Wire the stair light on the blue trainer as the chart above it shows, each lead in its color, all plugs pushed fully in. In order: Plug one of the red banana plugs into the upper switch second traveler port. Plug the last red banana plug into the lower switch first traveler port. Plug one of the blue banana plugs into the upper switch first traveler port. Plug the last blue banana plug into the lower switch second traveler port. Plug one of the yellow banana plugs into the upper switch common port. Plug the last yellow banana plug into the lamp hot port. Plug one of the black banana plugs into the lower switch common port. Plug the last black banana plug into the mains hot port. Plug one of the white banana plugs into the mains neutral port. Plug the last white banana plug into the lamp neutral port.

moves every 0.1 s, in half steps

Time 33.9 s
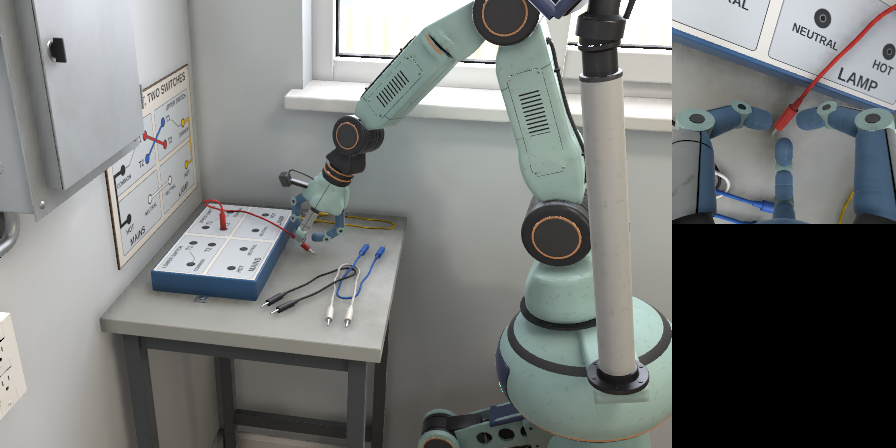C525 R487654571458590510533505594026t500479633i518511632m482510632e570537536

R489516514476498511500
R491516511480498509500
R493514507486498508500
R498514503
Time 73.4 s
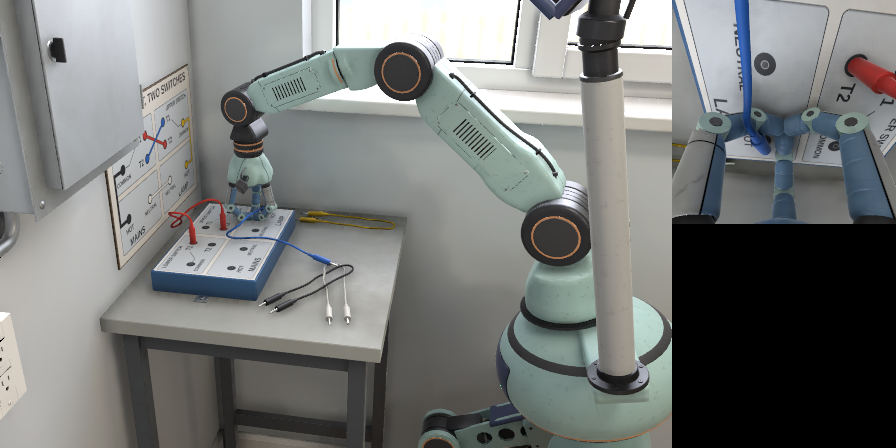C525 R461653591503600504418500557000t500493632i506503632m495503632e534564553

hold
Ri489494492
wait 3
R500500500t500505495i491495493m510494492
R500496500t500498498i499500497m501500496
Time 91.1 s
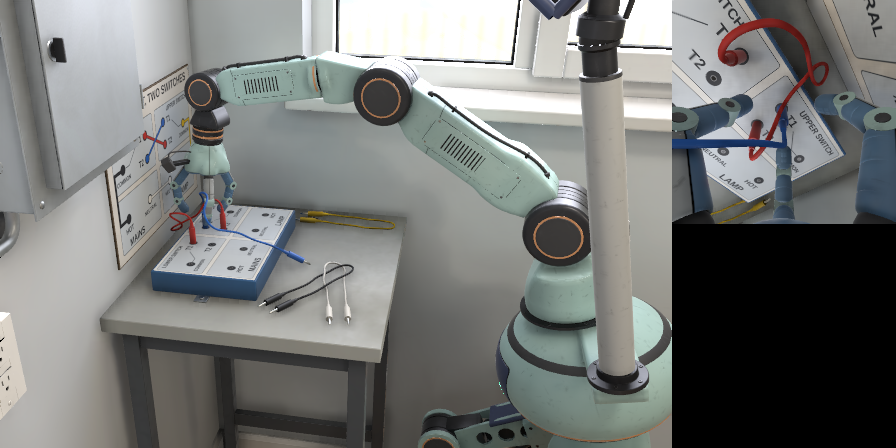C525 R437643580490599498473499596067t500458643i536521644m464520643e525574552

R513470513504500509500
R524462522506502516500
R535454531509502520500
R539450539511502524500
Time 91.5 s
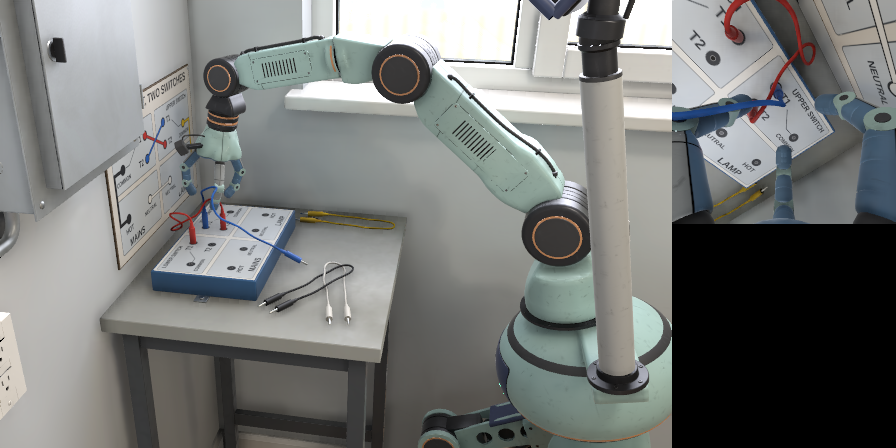C525 R442635585479598502474492596067t500458643i536521644m464520643e534562551

R543446541512502526500
R546444539512502526500
R550450525510502518500
R557464503505504510500
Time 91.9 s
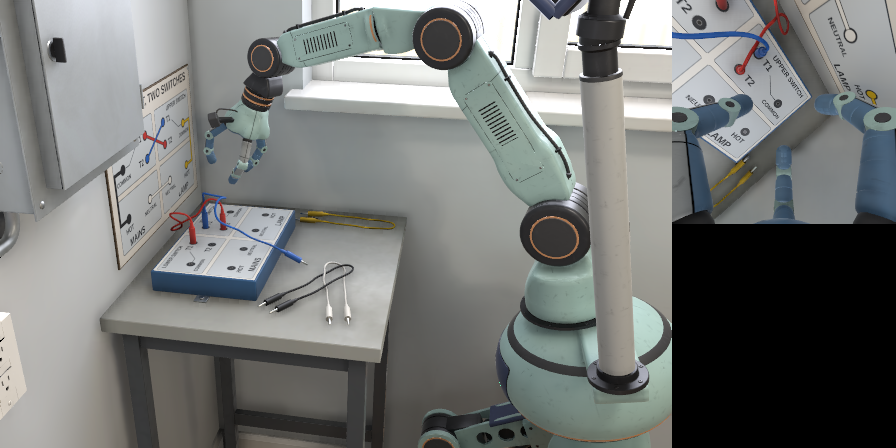C525 R451624592462592510478480595067t500458643i536521644m464520643e551548547

R563486476502506511500
R568504453500510514500
R567518439499510516500
R563526434500510514500
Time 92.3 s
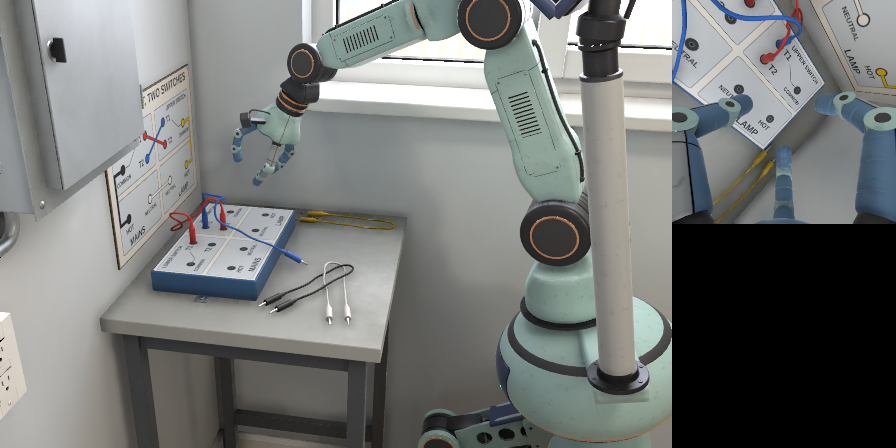C525 R465623583453587514486477596067t500458643i536521644m464520643e567538538

R558530435502510511500
R550528440506508506500
R540524452506506502500
R528520463506506499500t500503497i495497493m506497493
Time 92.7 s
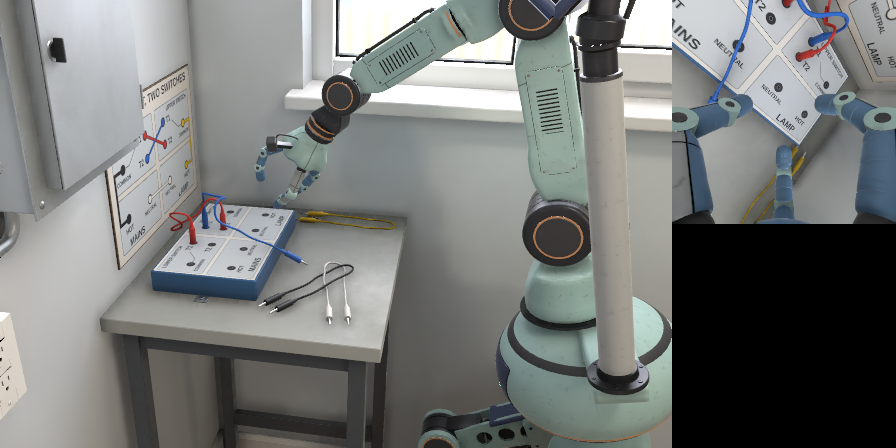C525 R476629571448583520494473596067t500458643i536521644m464520643e579534532

R521516471505506496500t500509493i490494489m511494489
R520514472505506496500t500512490i490494490
R519514474507506497500t500511492i491495494m509495495
R518516476507506497500i492495498m508495499
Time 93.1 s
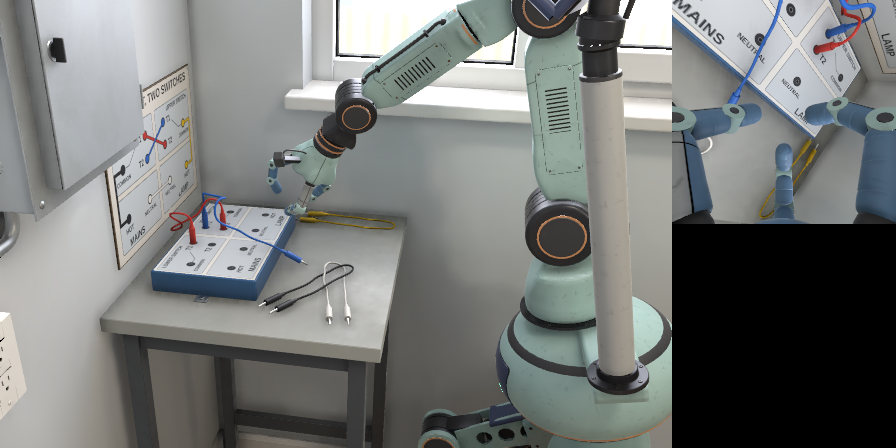C525 R481633565451583527498468595042t500470634i525514633m475514633e582533531

R518516476505506496500i495497500m505497500
R519518474505506496500t500502499i496498500m504498500
R520520472507506497500t500505500
R520522472508506498500t500499500i497498499m503499499
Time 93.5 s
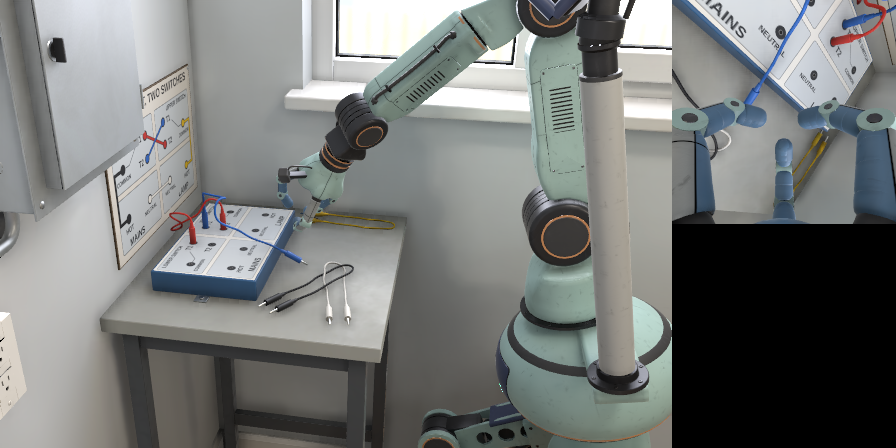C525 R485636560454583533501463593031t500474632i520511633m481511633e583533531

R520526472508506498500t500501499i493496497m507496497
R520532472507506500500t500501499i498499499m502499499
R517536477504506500500t500507498i495497497m505497497
R512536484t500502500i501501501m498501501
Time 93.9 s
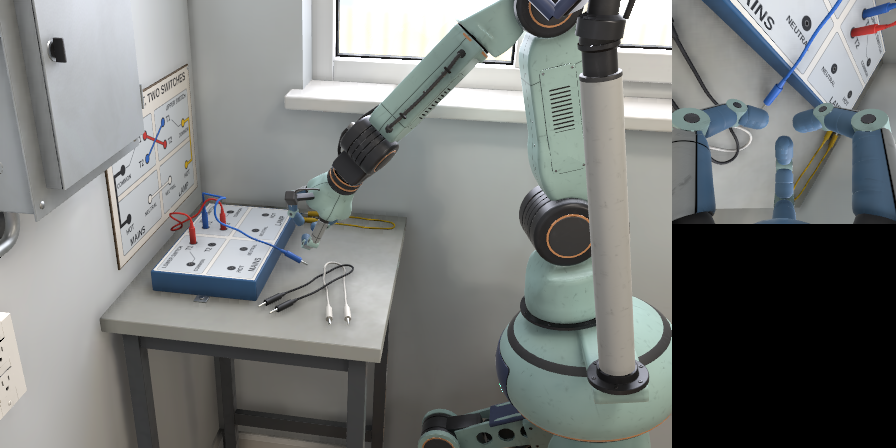C525 R488642555456581539505458591024t500476632i515509631m485509631e580534532

R506532490500502500500t500502501i503502502m497502502
R505528496
R501520498
R500512500
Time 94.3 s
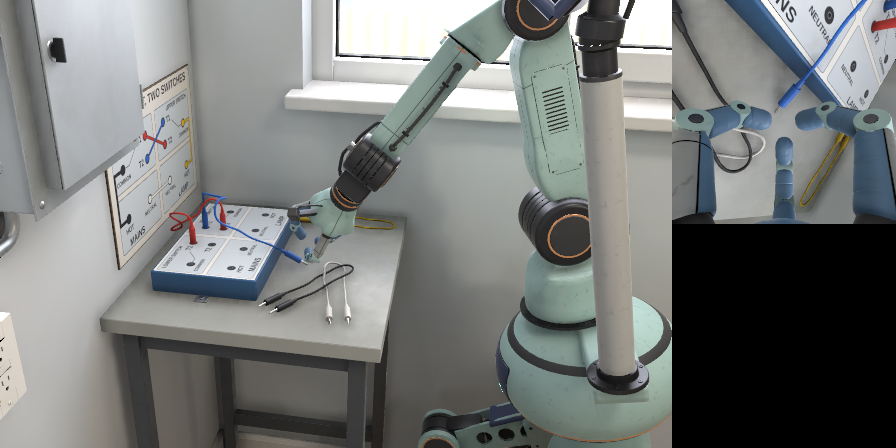C525 R490649553456580540506458591026t500479633i518510633m482511633e576535531

hold
hold
hold
R495504504501498503500
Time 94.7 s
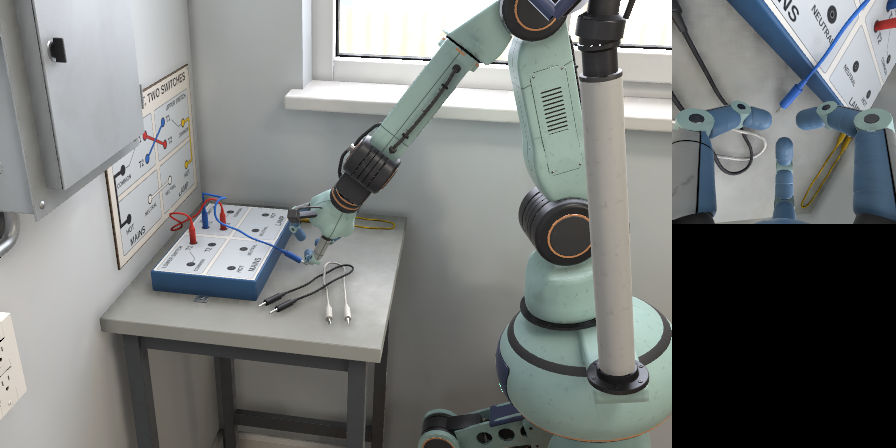C525 R490650553456580540506458591026t500479633i518511633m482511633e576535531

R489508510501496506500
R485512512501494506500
R483512513501492506500
R481512514500492507500
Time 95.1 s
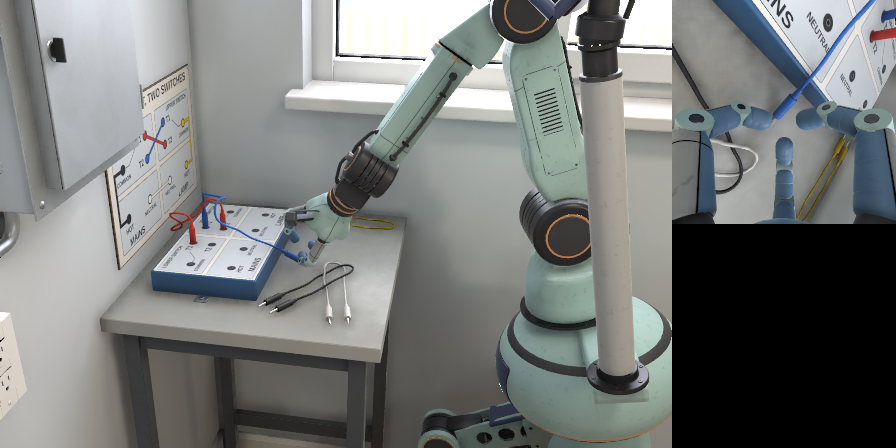C525 R486652556450578538503458590026t500479633i518511633m482511633e572536532

R481510514500492504500
R489504507501494503500
hold
hold
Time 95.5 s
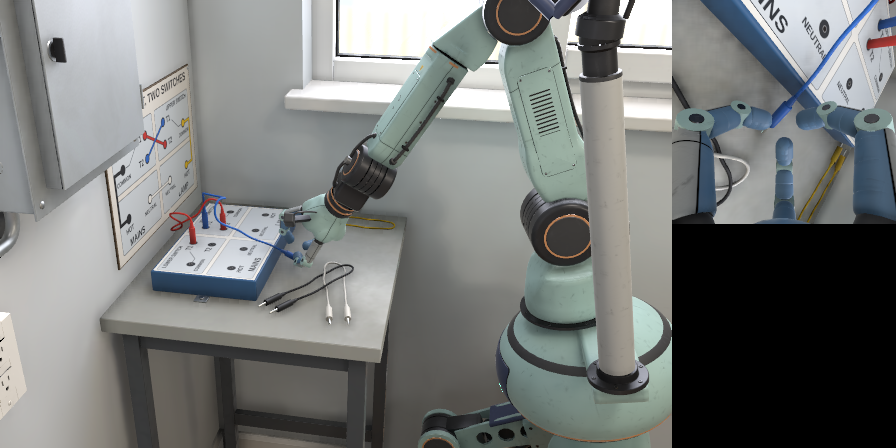C525 R484653557448577537501457590026t500479633i518511633m482511633e570537532

hold
R496504502499502497500
R495508504500504496500
R491512506500506496500
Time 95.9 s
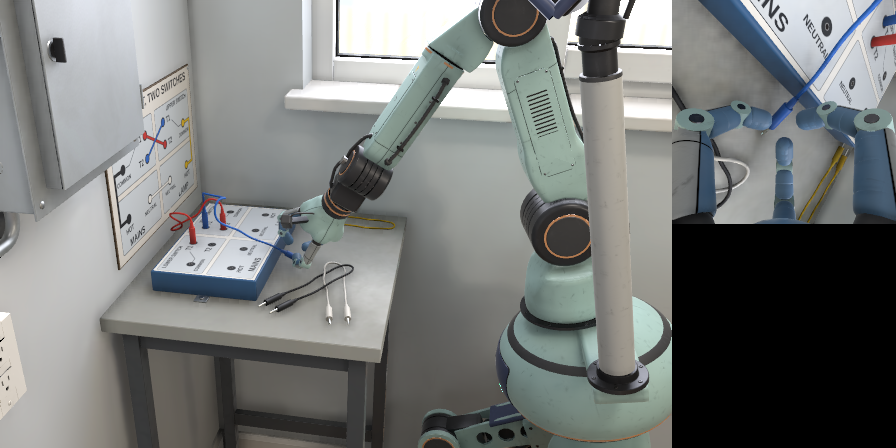C525 R483654558450578538502457590026t500479633i518511633m482511633e569537532

R490512508500508496500
R490512508502508494500
R492512505500506493500
R495512504500504496500
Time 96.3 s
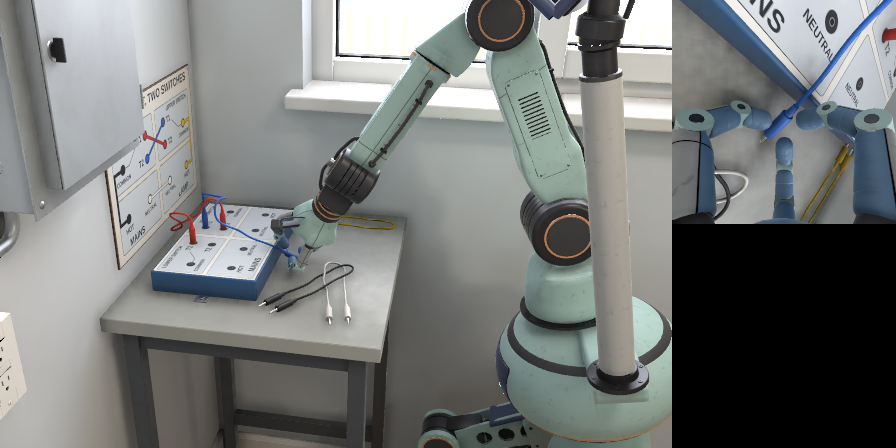C525 R481657559456580541505457590026t500479633i518511633m482511633e564539532

R498510503
R499506502500502500500
R499504502
hold
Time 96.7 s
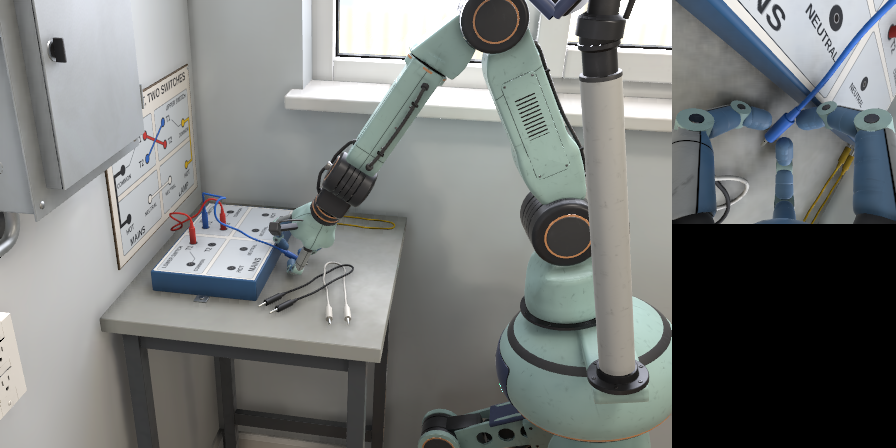C525 R481658560456580541506457590026t500479633i518511633m482511633e562540532

hold
Rt500506500i495497500m504497500
hold
Rm504497500
Rt500501500i499499500m505497500
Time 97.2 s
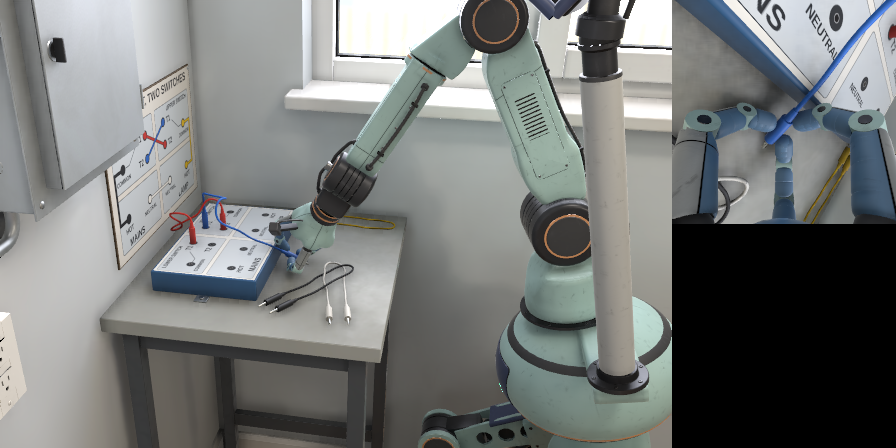C525 R481658560456580541506457590018t500484633i515509633m485508633e562540532

Rt500498500m505497500
Rt500501499i497498498m502499498
Rt500505497i493496495m504497496
Rt500509495i489493492m506496493
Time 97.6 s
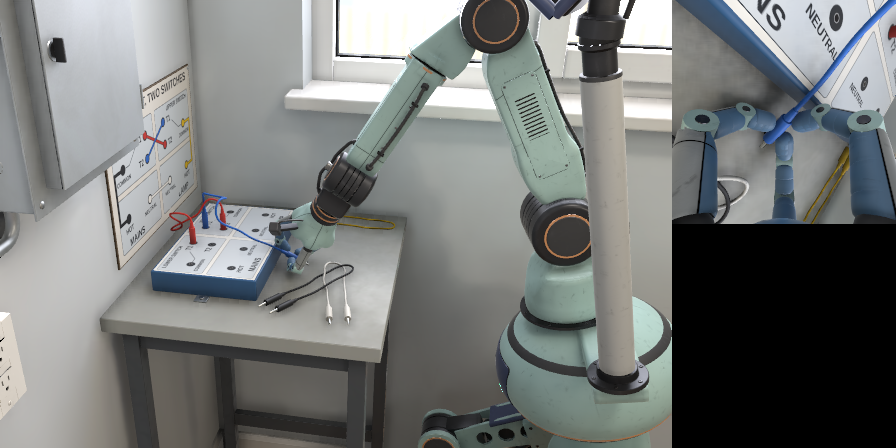C525 R481658560456580541506457590014t500483632i513508632m489507632e562540532

Rm507495494
Rt500508495i492493494
Rt500506497i500496500m501496499
Ri501496501
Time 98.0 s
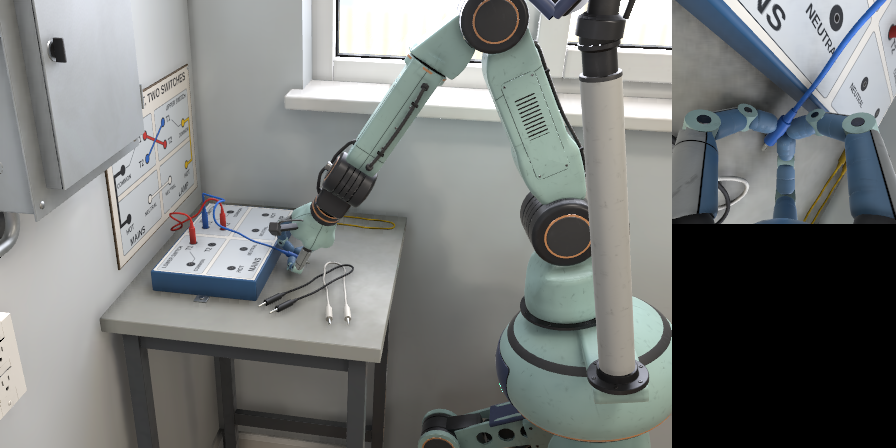C525 R481658560456580541506457590009t500484632i508507629m492507630e562540532

Rm500495499
Rt500507496i500495499
hold
hold
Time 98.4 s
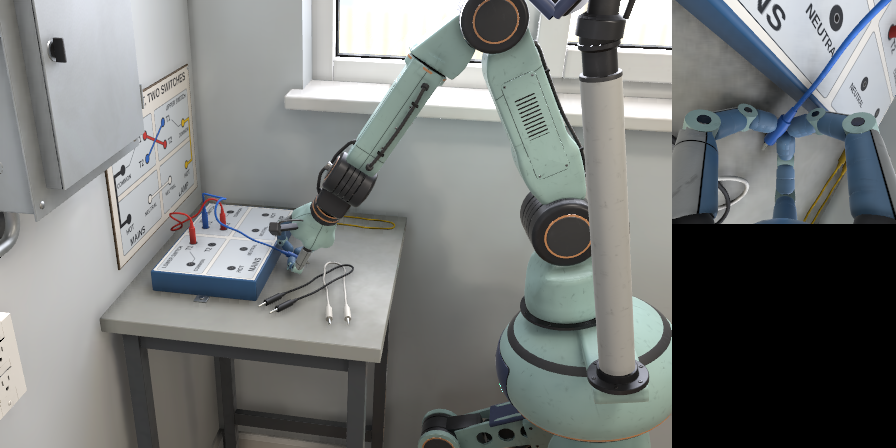C525 R481658560456580541506457590009t500484632i509507631m491507631e562540532

hold
R500494500t500508495i500494499m500494499
R501486498
R501480498
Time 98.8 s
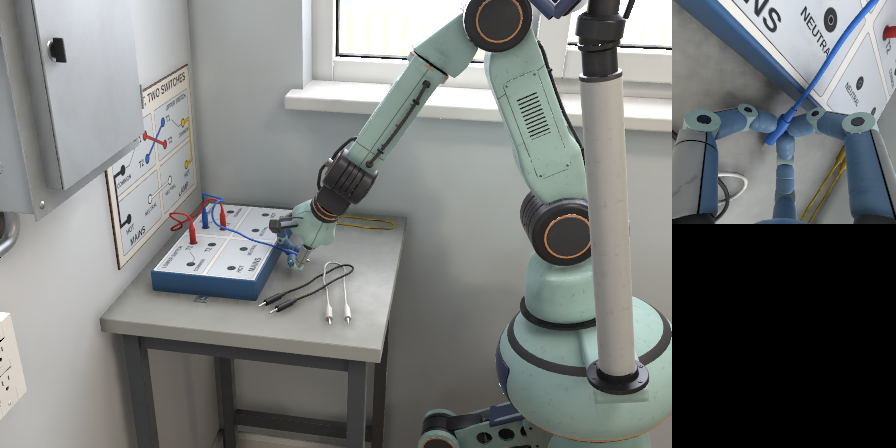C525 R481657559456580541506457590009t500484632i509507631m491507631e563539532

R500476500
R497468501499500497500
R496462502500500493500
R492460502498502489500t500509494i501494499m499494498
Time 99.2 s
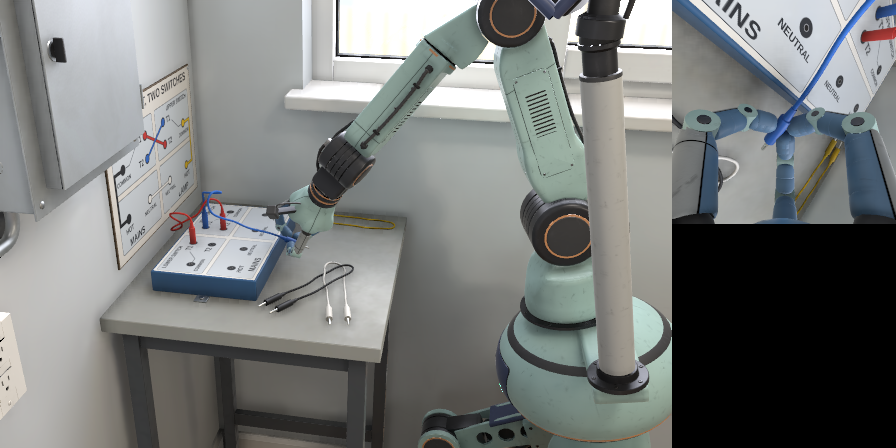C525 R481649560460582541505457590009t500484632i509507631m491507631e568537532

R490462501495502485500
R486462500491500480500
R480460502489500476500
R475460503483496475500t500508494
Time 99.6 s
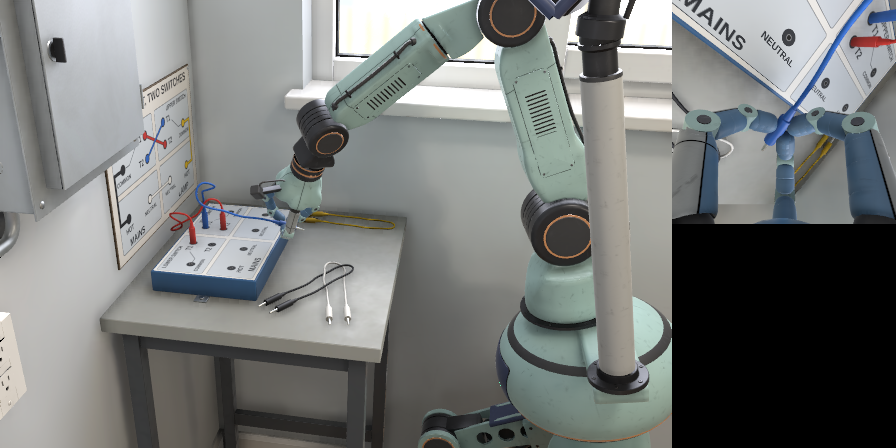C525 R478641560473590535499464593009t500484632i509507631m491507631e568537532

R468458501477494476500
R461460501468490480500i500493498m500493498
R454462502462484485500i501494498m499494498
R444466502454480497500i500493497m500493497
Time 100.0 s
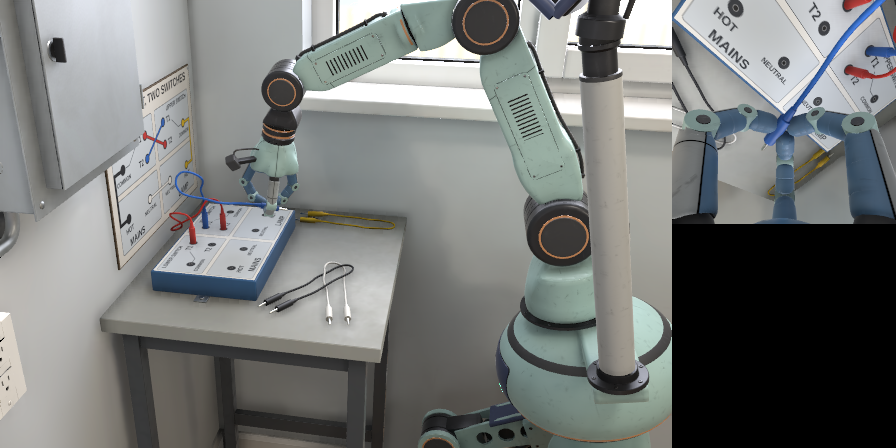C525 R469632559484598508486489598009t500484632i509507631m491506631e560541535

R438472504450478511500t500509494i499492497m501492497
R435478506453478529500t500510493i498492496m502491496
R436486504460482544500i498492497
R438492501473488554500
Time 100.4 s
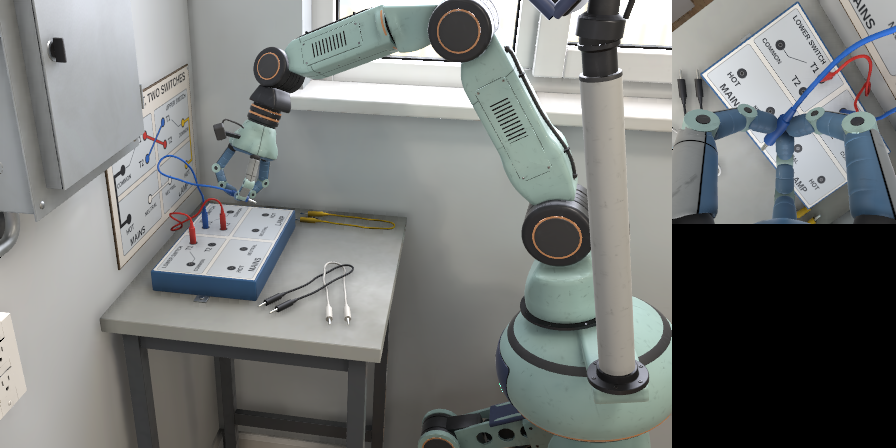C525 R454627559462589473469515594009t500484631i509506630m491506631e554545542

R441500500487496558500
R448508500499504554500
R455514500508512548500
R462518500515516540500
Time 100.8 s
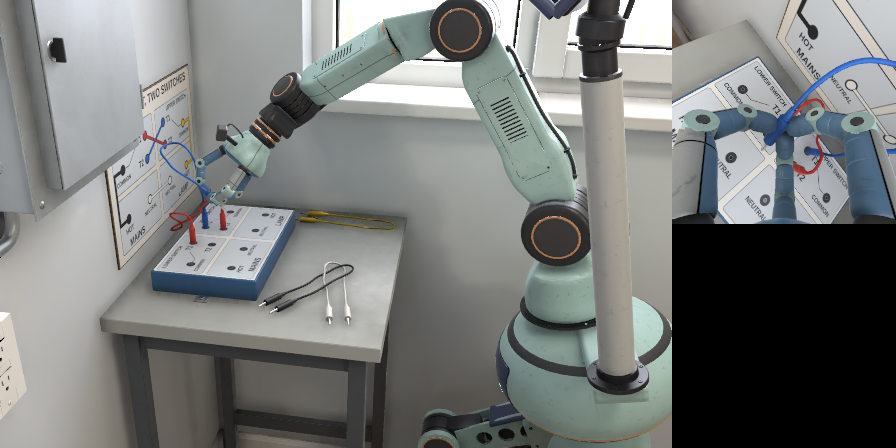C525 R441628558431568475469502595008t500484631i509506631m491506631e555545543

R471520498517516530500i500492497
R478524498518516521500
R483524496516516515500
R486524496514514511500
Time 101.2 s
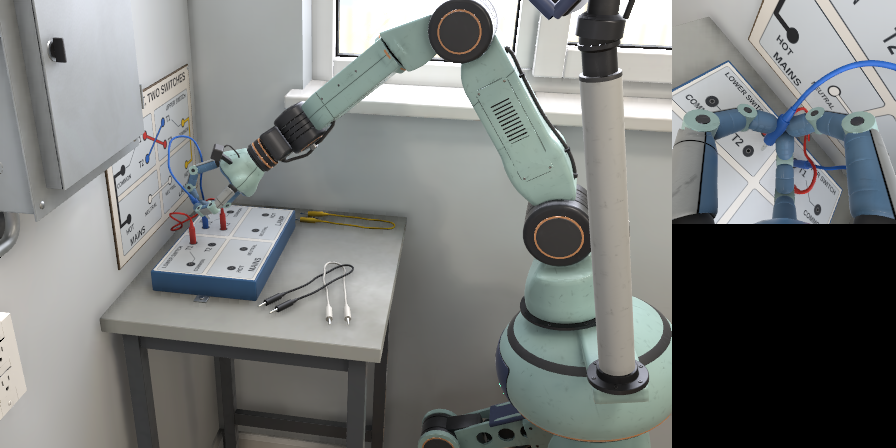C525 R435632558419558491480487597009t500484631i509506631m491506631e553545541

R489524498512512508500
R494522498510510504500t500508495i501495500m499494499
R496520500508508503500
R496524500506504502500
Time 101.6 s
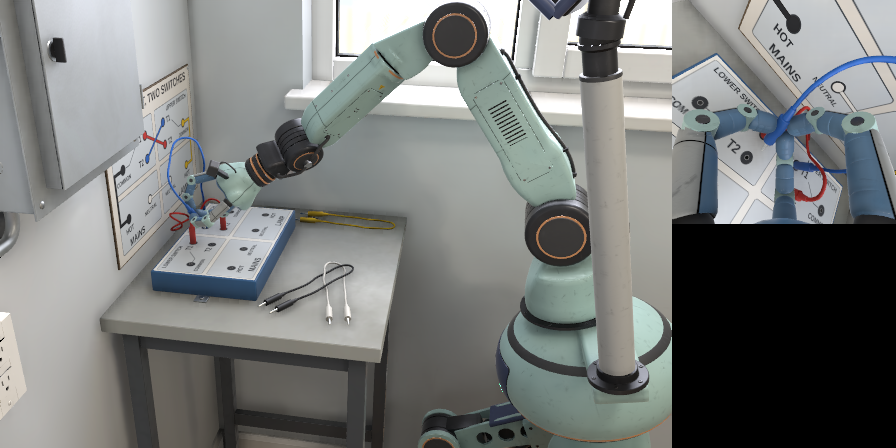C525 R434637558417555501487480597009t500484632i509506631m491506631e551546540

R497528501
R497524501
R498516499
R500506500
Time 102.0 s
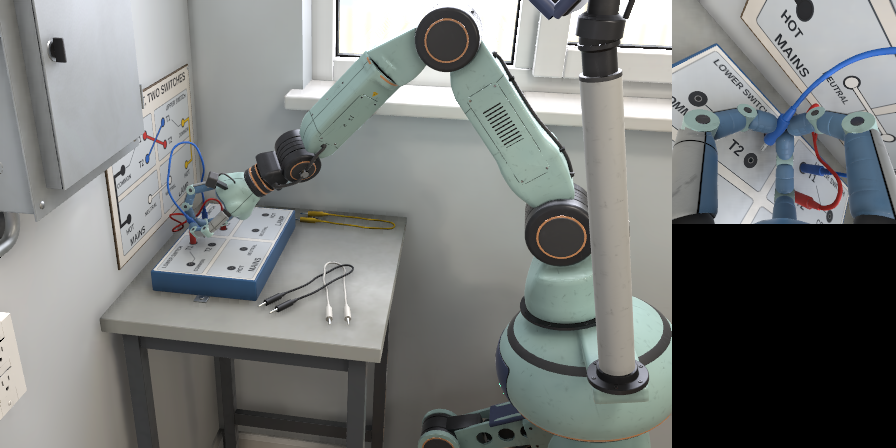C525 R433641558417555501487479597009t500484632i509506631m491506631e548548540

Rt500507497i494496495m505496496
hold
hold
hold
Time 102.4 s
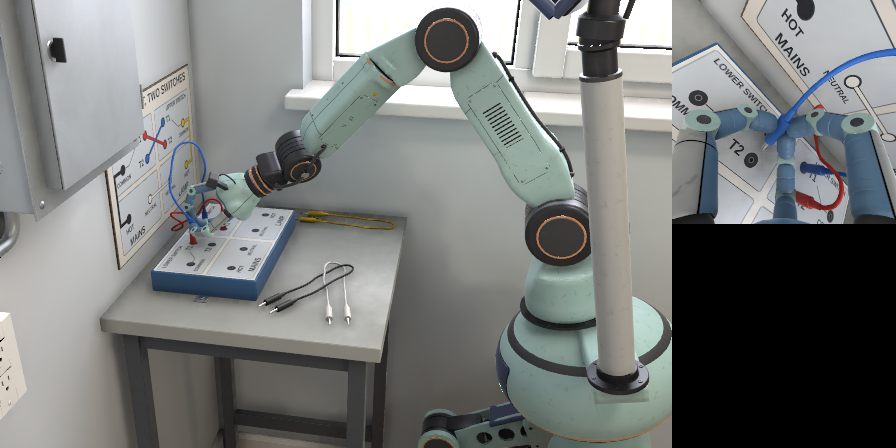C525 R433641559417555501487479597008t500484632i508507630m492507631e548549540

hold
R511508498500500504500
R520512498501500510500
R516510501502500508500
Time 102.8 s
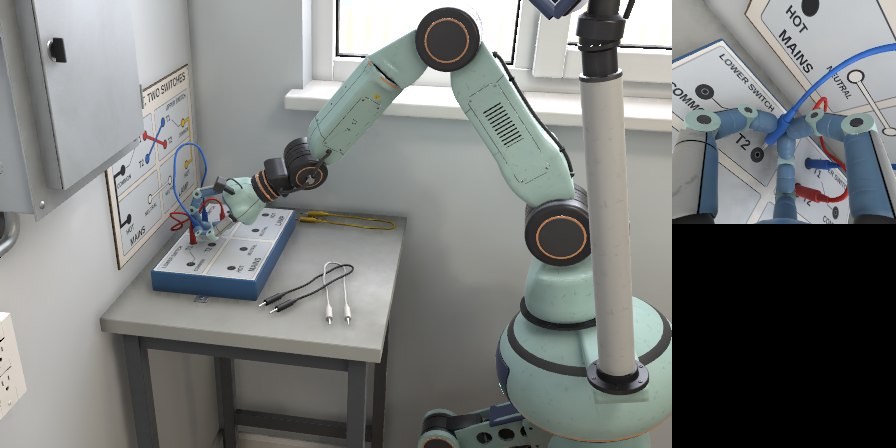C525 R436643558414552502488478597008t500484632i507507630m492507631e548548540

R508510503
R504512500
R503512499
R500510500
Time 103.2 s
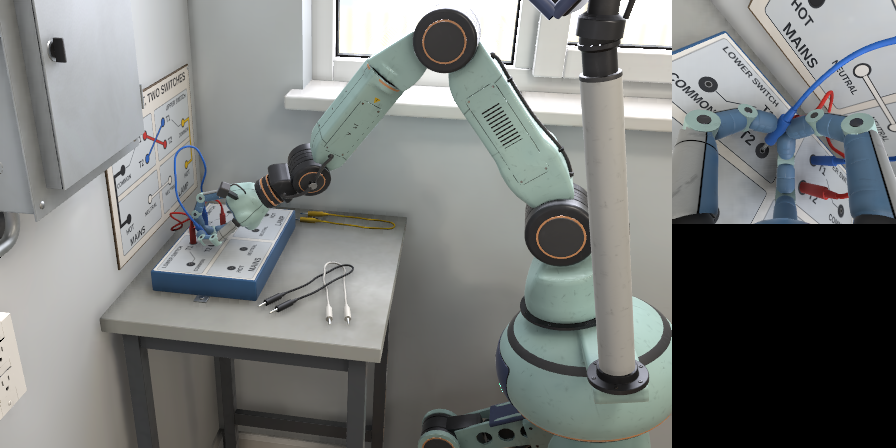C525 R437645558414551502488477597008t500484632i507507630m492507631e547549541

R502508501
R505504503495502497500
R508502505491506492500
R514500509490510486500t500508496i495494496m505494496
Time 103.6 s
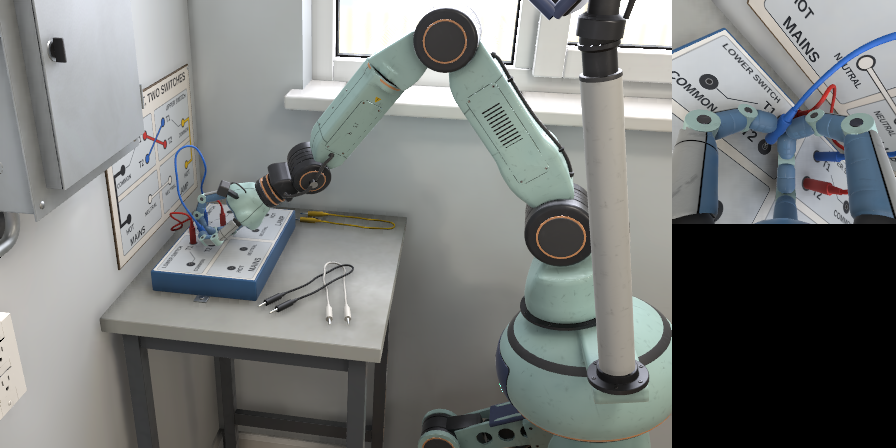C525 R437645559415553501490481598008t500484632i507507630m493507631e547549541

R517502511486510484500t500509495i494494495m506494494
R515502510486510484500t500510495i493493495m507493494
R514504509488510485500
R508508505488508485500m506492494
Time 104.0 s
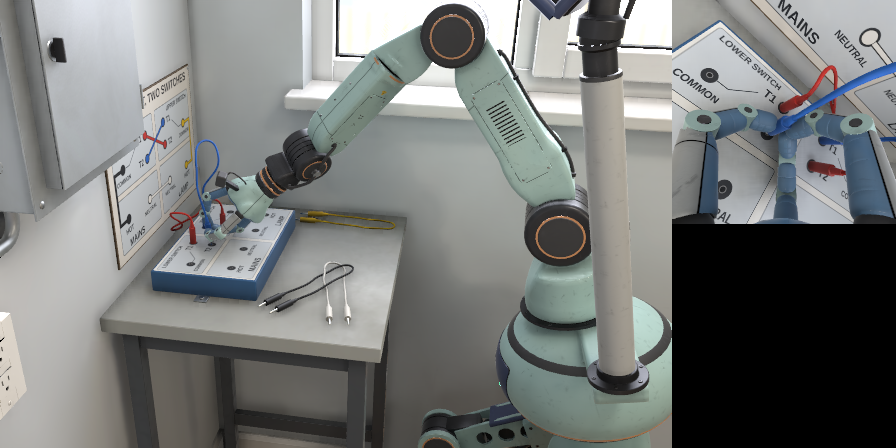C525 R441645561422563501496493600007t500484633i507507630m494507631e550547540

R504510505490508486500m505492494
R501512503492508490500
R499512502494506494500
hold
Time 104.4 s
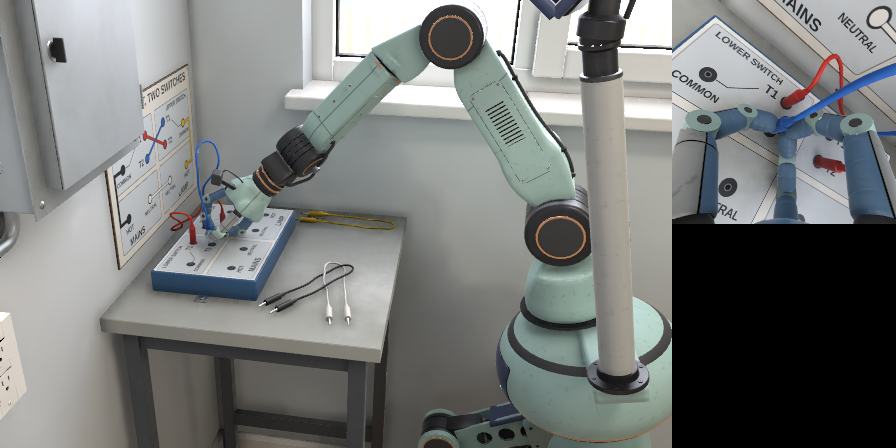C525 R441647561426568501501499600007t500484633i507507630m494507631e549547541

R500506500499500497500
hold
hold
hold
R500502500t500508495i495495496m504495496
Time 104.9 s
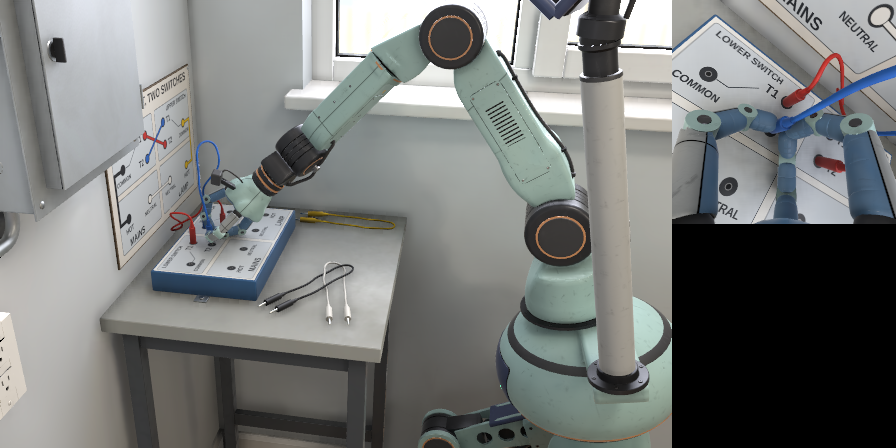C525 R441647561427568501500499600007t500484633i507507630m494507631e549547541

Rt500503499i498498499m501498499
R498500499501500498500t500499500i501500500m499501500
R499498497500500496500t500497500i503502500m497502500
R499494494499498490500t500495500i505502500m496503500
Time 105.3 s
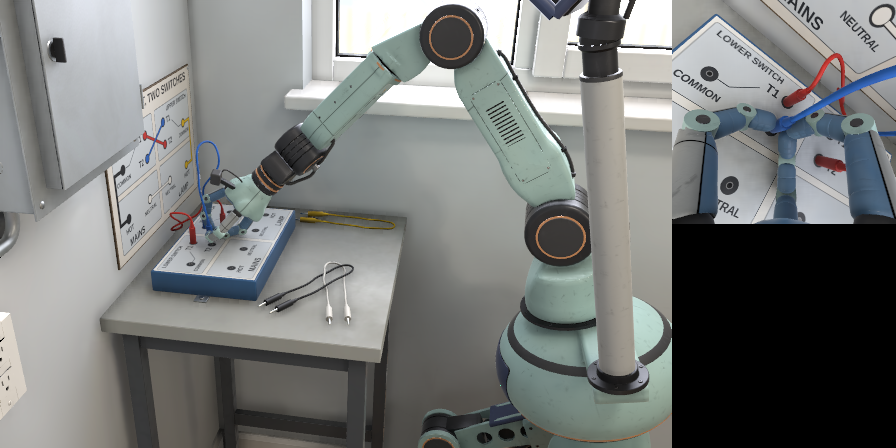C525 R441647561428569501500499600010t500482633i507508630m493508631e550547540

R498490499499500487500t500492500i511504501m491504501
R500490500500500486500t500496500i510503502m491502502
R500490500500500486500t500500499i507502502m492501501
R500492500500500481500
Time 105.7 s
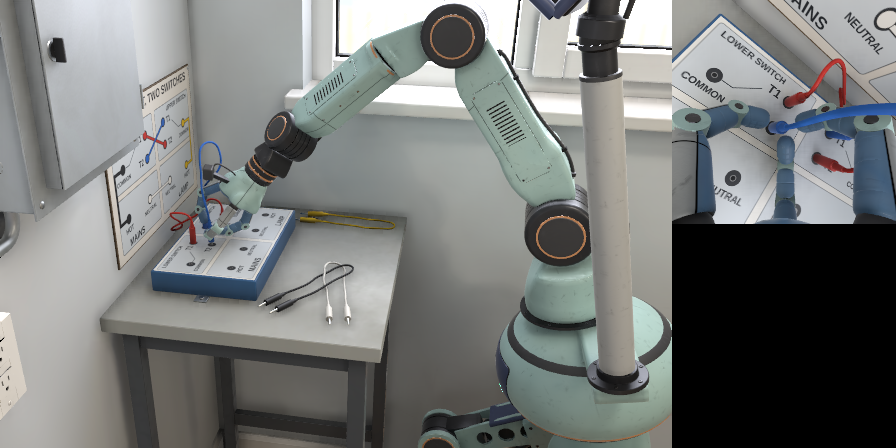C525 R441645560436577500500500600026t500477633i517511632m484511632e550547540

R499494502499500471500i501500501
R499496502499500464500
R501496503500500462500
R499496502500500462500
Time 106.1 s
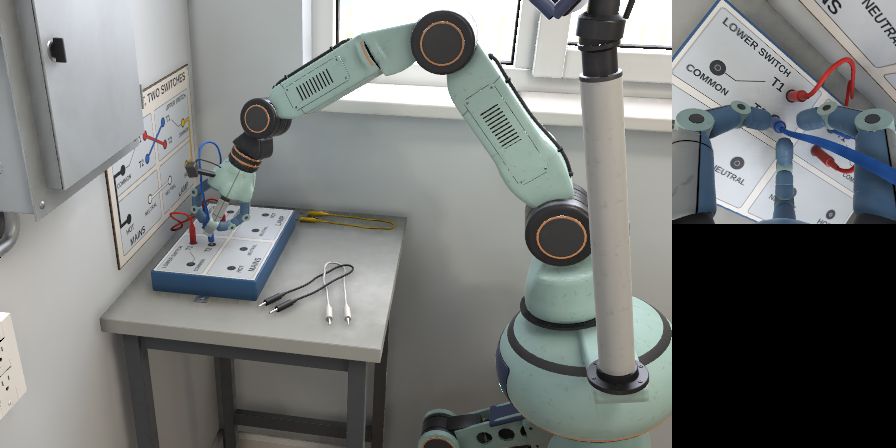C525 R442644561456590500500500600026t500479632i518511633m482511632e545550540

R498496499500500462500
R498496496500500462500
R499496497500500462500
R498498499499500471500
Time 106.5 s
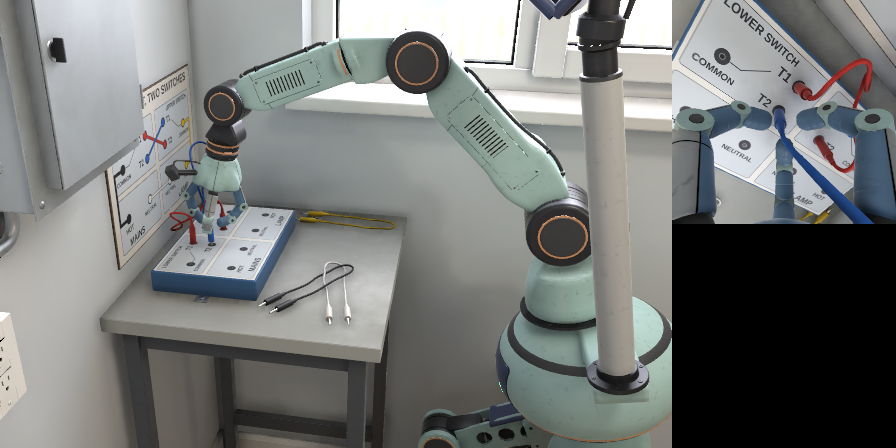C525 R443643561480598500500500600026t500479632i518511633m482511632e535559541

R498500499500500486500
hold
hold
hold
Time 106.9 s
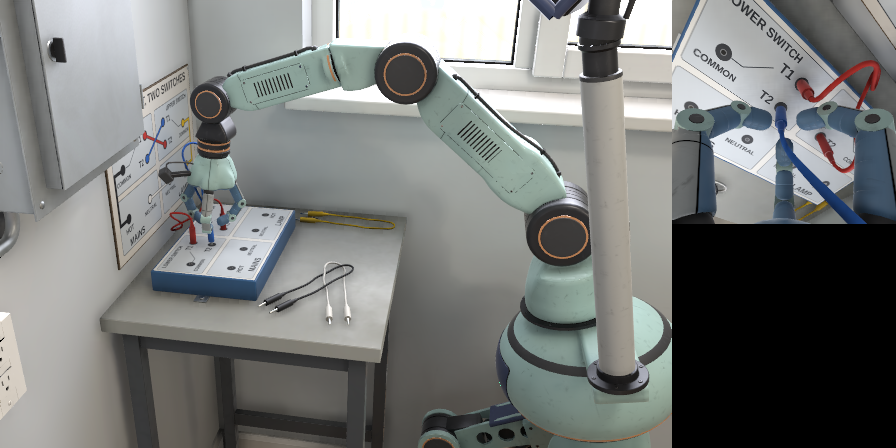C525 R443643560490599500500500600026t500479632i518511633m482511632e532562542

hold
hold
R500502500
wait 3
R499498497t500505500i496497500m503497500
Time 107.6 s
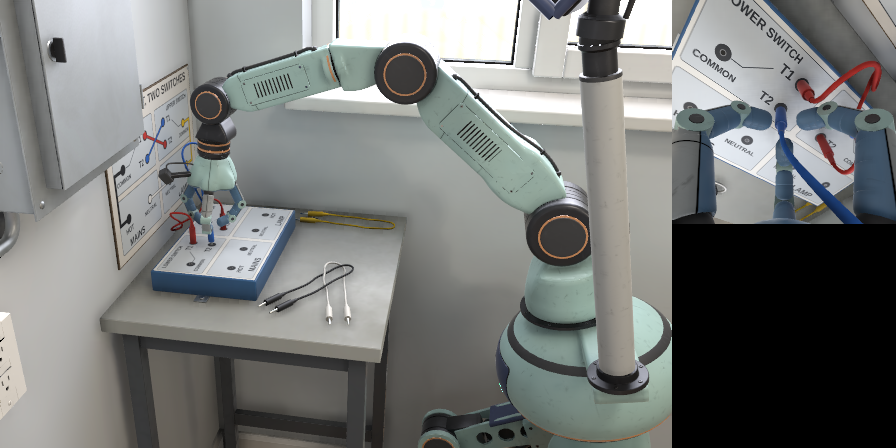C525 R443643560490599500500500600026t500479632i518511633m482511632e532562542

R498498496
Ri496497500m504498501
Rt500504501i496497500m504498501
Rt500503500i496497500m504498500
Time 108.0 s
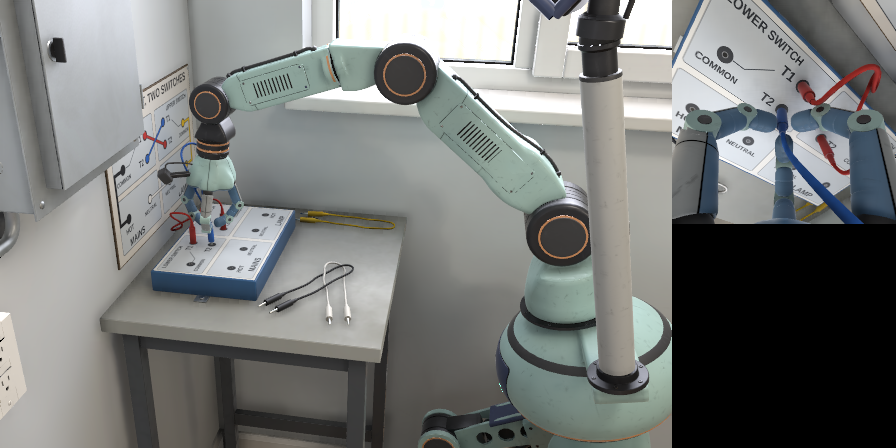C525 R443643560490599500500500600015t500485633i514508633m486508633e532562542

Rt500504500i495498500m505497500
Rt500504500i495498500m505497500
Rt500504500i495498500m504497500
Rt500502500i495497500m505497500
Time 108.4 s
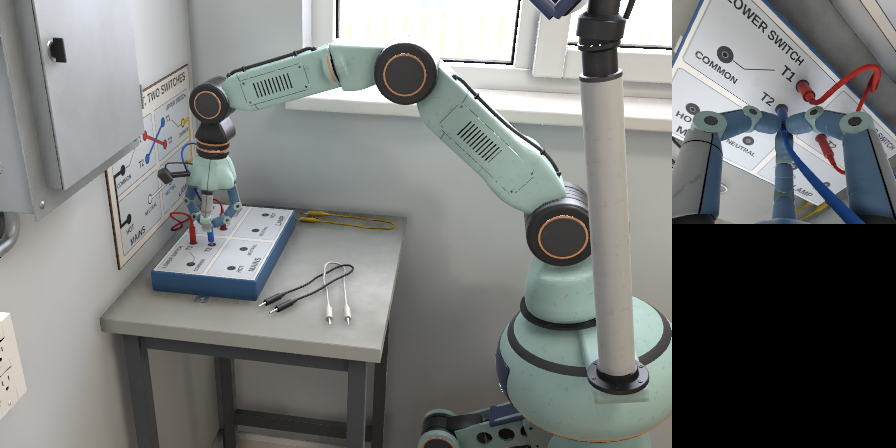C525 R443643560490599500500500600006t500488633i509506633m490506634e532562542

Rt500502498i497498497m504498497
R501504503t500503497i495497495m505497495
R501508503t500504497m505497495
R502512501m506497495
